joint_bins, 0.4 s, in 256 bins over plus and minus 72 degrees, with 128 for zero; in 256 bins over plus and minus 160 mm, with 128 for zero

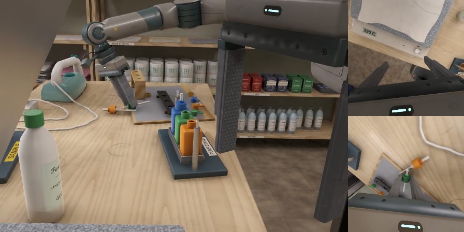R joints 84 18 -98 50 -77 101 -13, 681 -206 892, -42 -4 -91, 64 -72 -26, 29. L joints 109 86 -88 103 96 -109 48, 443 598 1110, 0 0 -100, 50 -86 0, 128. Torso joints 721. Base. Camera 545 895 1278, -1 -93 -36, -100 0 3

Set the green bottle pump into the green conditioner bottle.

131 129 129 131 129 131 130 46 128 128 128 128 128 128 128 255 128 128 128 128
